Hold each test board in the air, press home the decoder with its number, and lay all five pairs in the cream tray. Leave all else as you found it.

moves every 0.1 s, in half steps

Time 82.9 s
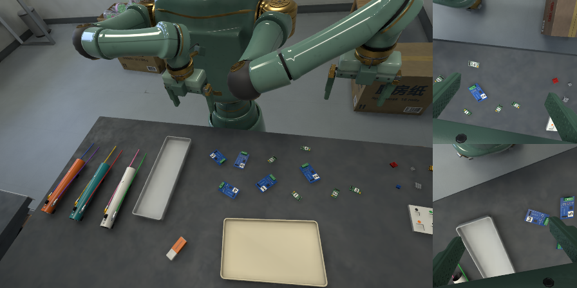C554 R461625375500600501593500463110e396576404 L569619359500600499593500463110e502593360

hold
L496496493
L490490480e489482507
R501498502 L485484467e486478508
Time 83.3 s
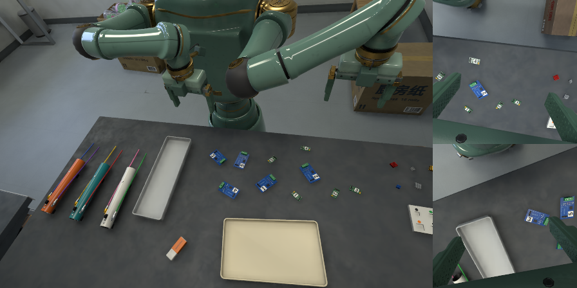C554 R461625375500600501593501463110e396576404 L568617355500600499593500463110e501591360

L480478458e486474510
L484482465e491480506
L493490483e497490503
L499498496e500498500
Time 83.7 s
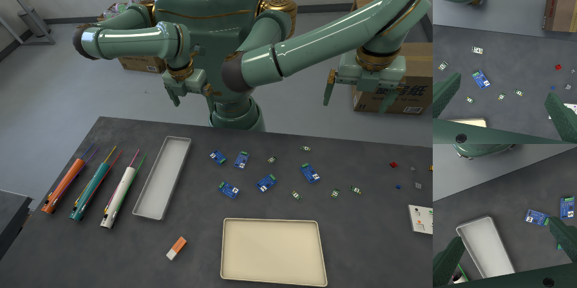C554 R461625375500600501593500463110e396577404 L565614349500600499593500464110e499588362

Le497494503
hold
hold
hold
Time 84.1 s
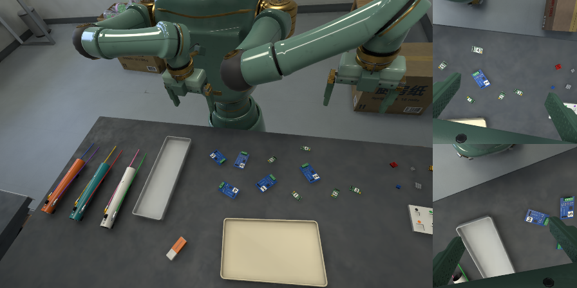C554 R461625375500600501593500463110e396576404 L565614349500600499593500463110e498587362

L503496503
L515490509503500495500e511502495
L532480520508498490500e522510488
L553470536514498484500e537512482
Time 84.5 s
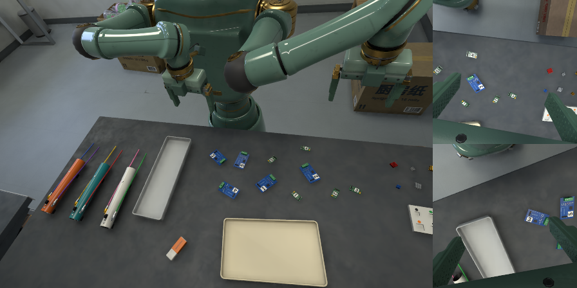C554 R461625375500600501593500463110e396576404 L570611352505600503593497464110e501588361

L572456551521496478500e552510478
L583438569528494474500e566516474
L584420589536492472500e582518474
L577402604546486469500e595522477
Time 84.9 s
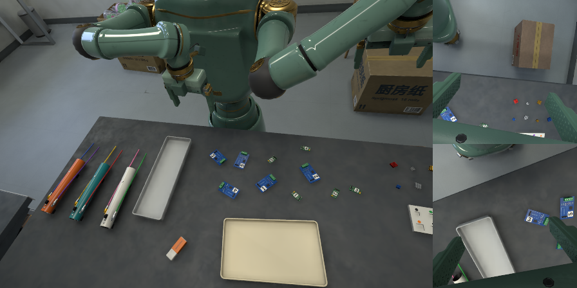C554 R461625375500600501593500463110e396576404 L587597369522594527594488467110e514590356

L562382616556480469500e601526481
L536368621563474471500e613528489
L504356615568464476500e619528497
L469354599570454481500e624528508
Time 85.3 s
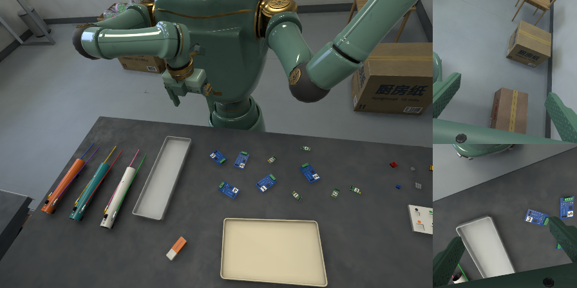C554 R461625375500600501593500463110e396576404 L591568394526566570597483481110e537595354

L433360574569446486500e625526518
L405374540565436489500e622524530
L388396505560430490500e618520539
L385426471551426490500e612514547
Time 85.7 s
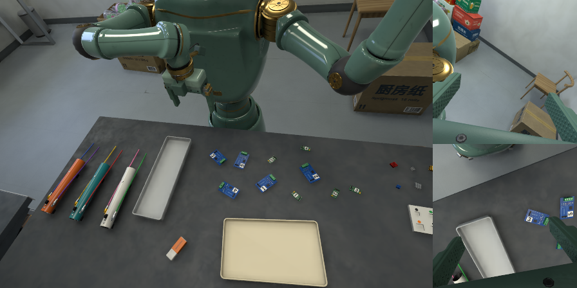C554 R461625375500600501593500463110e396576404 L574545400495531595597479512110e562599359

L389456441541424491500e603510553
L405486422532426489500e591502554
L425510414526432487500e578500554
L448526414519440485500e565496551
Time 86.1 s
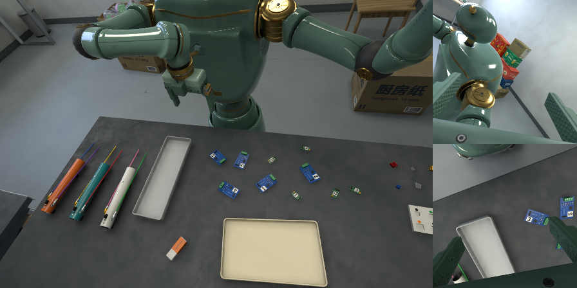C554 R461625375500600501593500463110e396576404 L552541382444509582575462555110e581600370

L467534424513450486500e554494546
L482532439507460488500e539494537
L493526456506470490500e528496528
L498516478502484493500e514498515
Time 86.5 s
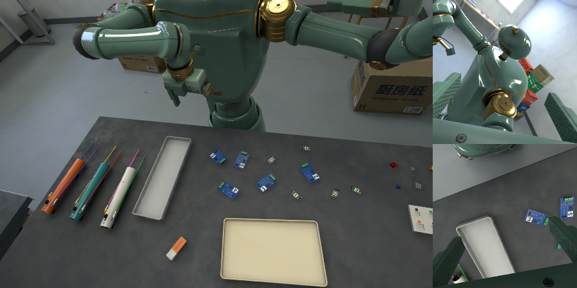C554 R461625375500600501593500463110e396576404 L550547370425509566555453569110e589599378

L498508492e506498507
Le503498505
L499498502500498500500
hold
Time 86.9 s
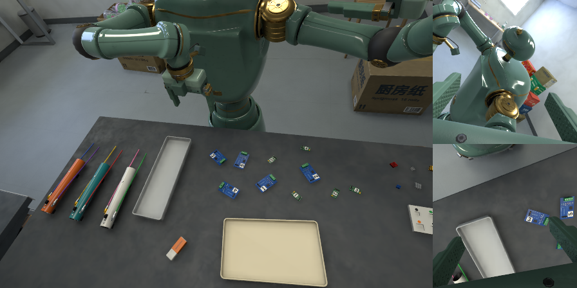C554 R461625375500600501593500463110e396576404 L549548369424510564553453570110e591598380

R500502500499502498486 L499502502499500498460
R494506491500510492500 L487514499503500489460
R486514479500520484500 L473530499508496475460
R477528459499538467500 L449556495516492450480
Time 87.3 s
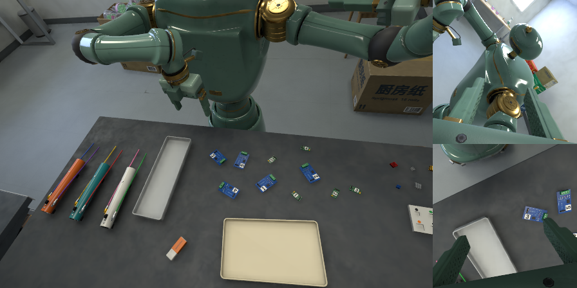C554 R460628372509600500588492453096e392580405 L545553369425517563545443569050e591599380

R468540440504556451500 L428582492521486430500
R456548427511568441500 L413602490523476417500
R452552420518574435500 L406612490525468408500
R454550419528572433500 L408614487523460409500
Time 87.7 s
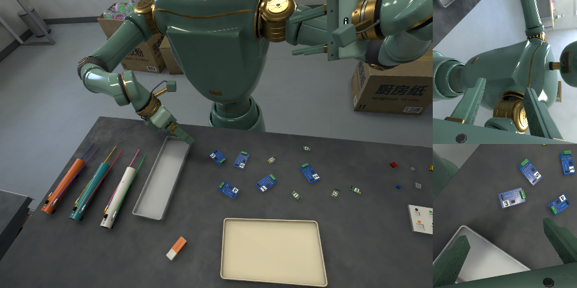C554 R451638356549587496545470416096e378604410 L526575366434549557488419557050e589599378

R452550420536566432500 L407612485518452412500
R452548420540558433500 L407612485515444415500
R456542427541550435500 L409612485511438418500
R464532443536536449500 L409610483504432422500
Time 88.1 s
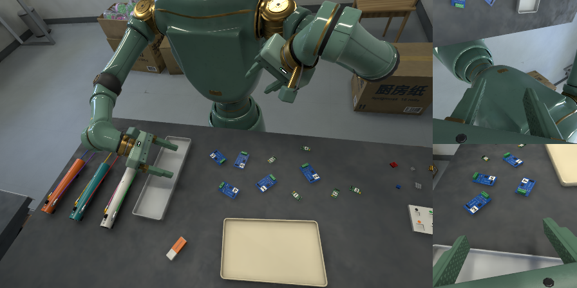C554 R441648339581557492496491401096e378623414 L507600361453579541424441527050e581602371

R476522463526522464500 L409608483499428428500e420518449
R490510480512512482500 L409606483495422433500e412522451
L410606482488420439500e403518455
L413602484483418444500e398514461
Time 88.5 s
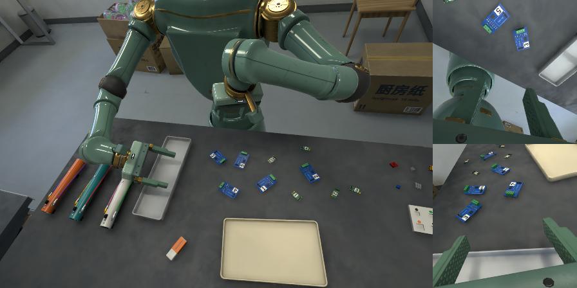C554 R439650336587549490489500401096e382626413 L488623357479596518404484477050e563605360

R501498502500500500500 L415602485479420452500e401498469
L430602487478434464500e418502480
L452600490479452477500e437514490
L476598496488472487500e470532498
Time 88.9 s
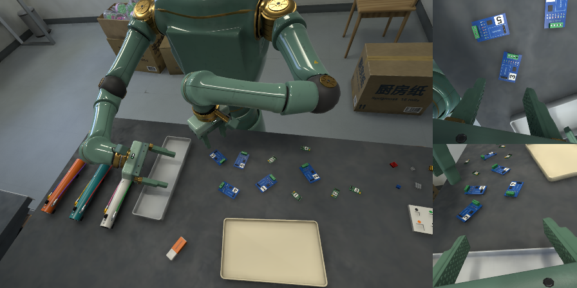C554 R439650336587549490489500401096e382626413 L475645354500600501421500438050e545607355

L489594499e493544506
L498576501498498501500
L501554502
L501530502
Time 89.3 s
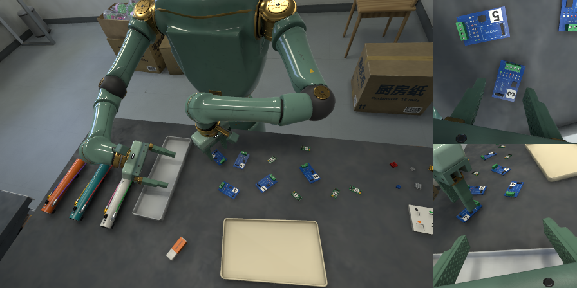C554 R439650336587549490489500401096e382625413 L474660354500600500423501436050e544615356

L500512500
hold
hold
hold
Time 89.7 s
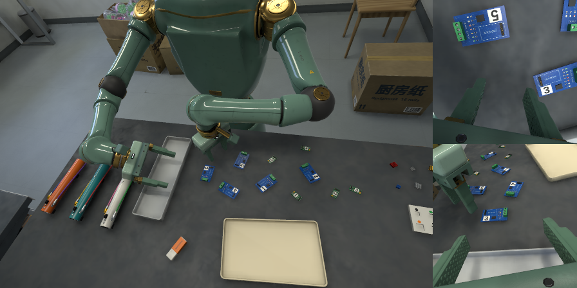C554 R439650336587549490489500401096e382625413 L474660353500600500423500436050e545616357

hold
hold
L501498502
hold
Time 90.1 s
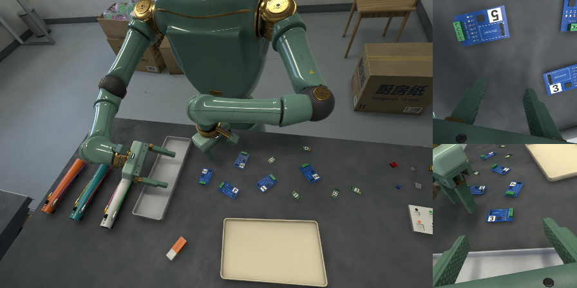C554 R439650336587549490489500401096e382625413 L474660354500600500423500436050e545616357

L501498502
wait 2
L496498493500512500500
L490498484500528500500
L480498470500552500500
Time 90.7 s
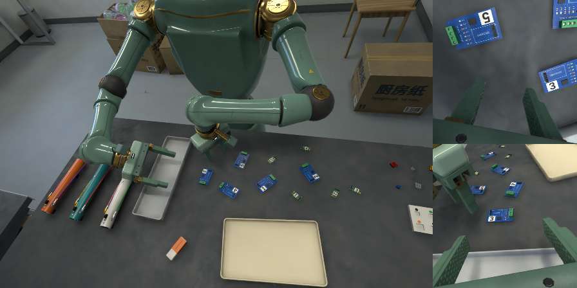C554 R439650336587549490489500401096e382625413 L473660352500600500417501444050e544615356

L470498456501574502500
L463496446501588502500
L462496444501592502500
L469494452501580502500
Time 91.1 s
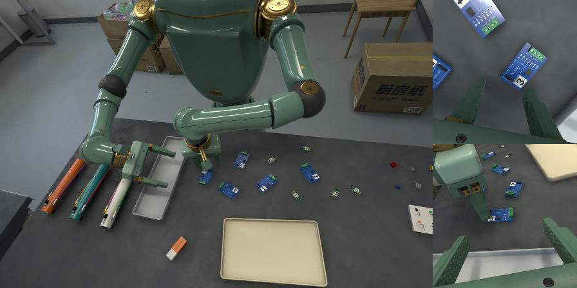C554 R439650336587549490489500401096e382625413 L466660341500600501400500502050e536608354

L478496464501560502500
L488496478498536501500
L494498491498516501500
hold
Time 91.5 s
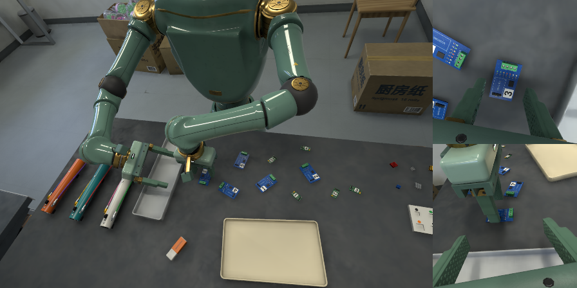C554 R439650336587549490489500401096e382625413 L463659335500600500405500532050e532605354

hold
hold
L502508501
L502518501499500502500
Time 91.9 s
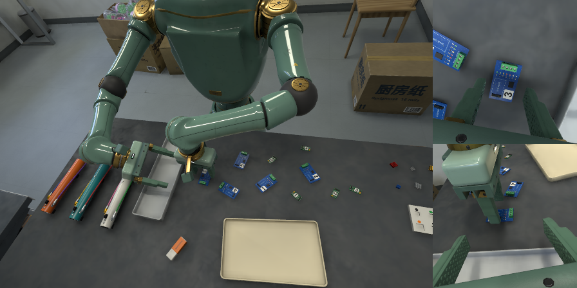C554 R439650336587549490489500401096e382625413 L463660336500600500405500532050e532606354

L502526499
L500528500499500502500
L501520502
hold
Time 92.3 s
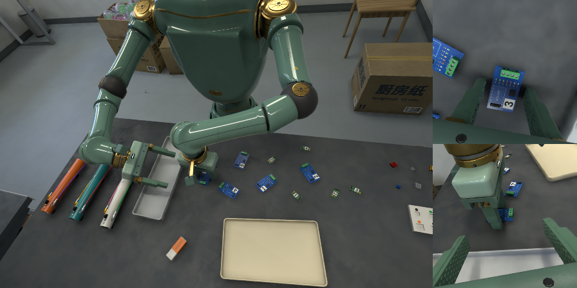C554 R439650336587549490489500401096e382626413 L463665335499600499405499532050e533609354

hold
L500498500500500500460
L500500500500500500460
L501500502500500500460
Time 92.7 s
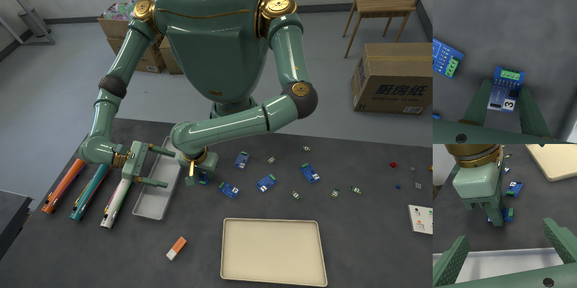C554 R439650336587549490489500401096e382625413 L463665335499600499405499532034e533609354

L501498502500500500490
L501498502500500500490
L501498502500500500490
hold
hold
L500500500
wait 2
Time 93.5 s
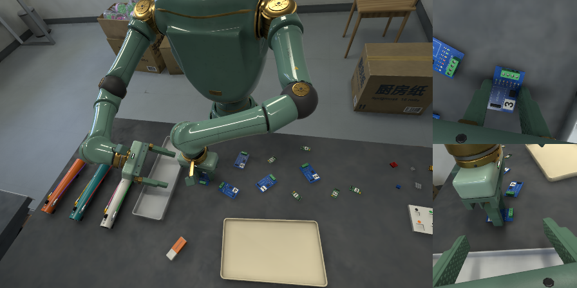C554 R439650336587549490489500401096e382625413 L463665335499600499405499532034e533609354

R515498500 L501484502
R536498497 L502466499501500502500
R568498492 L510450497501496510500
R596498489e552514478 L521440494503490520500
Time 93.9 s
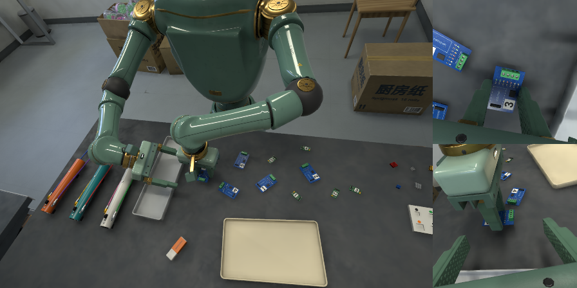C554 R449650334587549490489500401096e386626411 L464657335494600499405494530034e535606354

R616498486 L542428487510480537500
R621498486 L557426481515474550500
R603498489 L552444484514476546500
R577498492 L530472490511484532500
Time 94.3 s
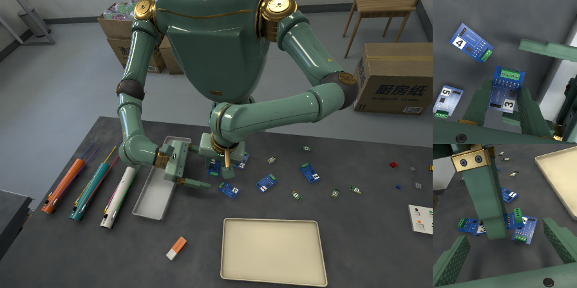C554 R473650332587549491489500401096e400627406 L474644332463593504408463513034e556609358

R542498495 L505502497507492517500
R516498498 L492520500
L490518503
L495508503500500500500
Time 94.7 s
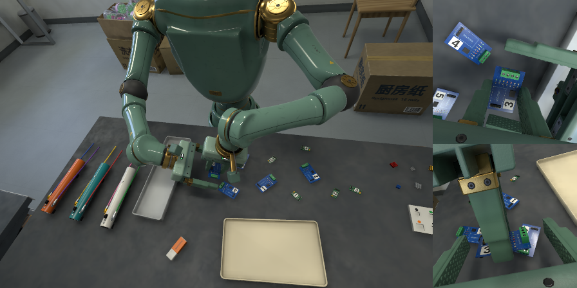C554 R476650331587549490489500401096e404627405 L473647332459591505410458510034e559613360

hold
hold
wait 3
L500498500
hold
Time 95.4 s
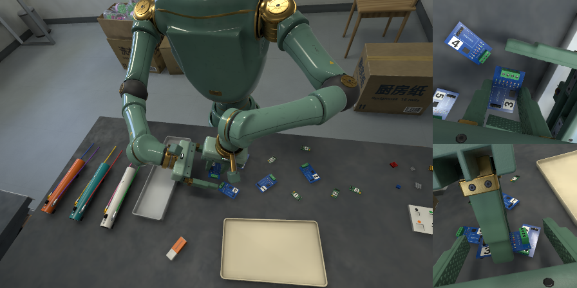C554 R476650331587549490489500401096e404627405 L473647332459591505410458510034e559613360

hold
L501500502
R501498502
hold
R499502502499500498500
R499506504501500498500
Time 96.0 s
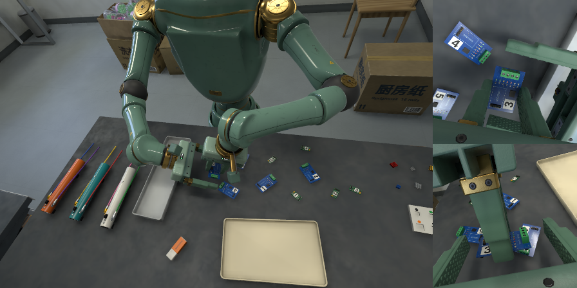C554 R476650332587548490489500401096e404627405 L473648332459591505410458510034e559613360

R500510506503500497500
R500510506
R499506504502500499500
hold
